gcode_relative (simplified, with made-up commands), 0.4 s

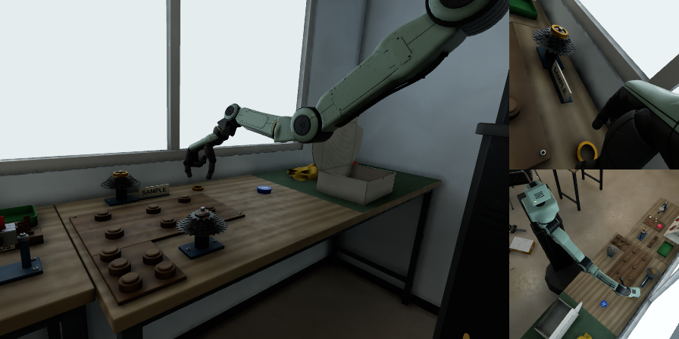R 712 380 60, -6 4 -100, 48 88 1, 35, tips 19 18 149, 19 93 150, 8 52 90, -13 49 80. Base. Camera -327 555 331, 91 -35 -23, -34 -94 6

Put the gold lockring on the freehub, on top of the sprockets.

G91 G1 X17.9 Y-1.7 Z-7.6 A-1.1 B-2.8 C-0.7 S35.9
